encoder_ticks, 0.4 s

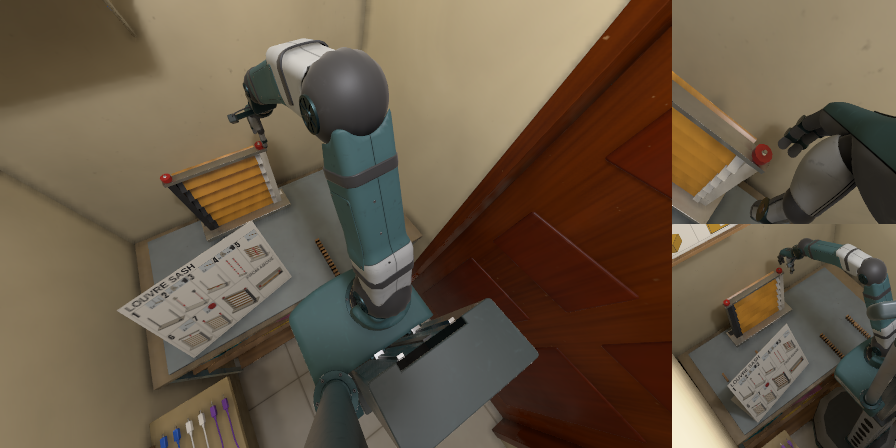R joints -3 20 97 25 5, 661 54 1212, 1 5 -100, 100 -1 1, 63, tips 15 8 124, 22 86 125, 4 86 125. Torso joints 759. Base. Camera 0 140 1695, 45 -25 -86, -49 -87 0
2009,2281,3149,2334,2101,63,15,8,124,22,86,125,4,86,125,759,0,0,2048

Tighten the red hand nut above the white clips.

2007,2137,3277,2358,2052,64,15,7,124,22,86,125,4,87,125,759,0,0,2048
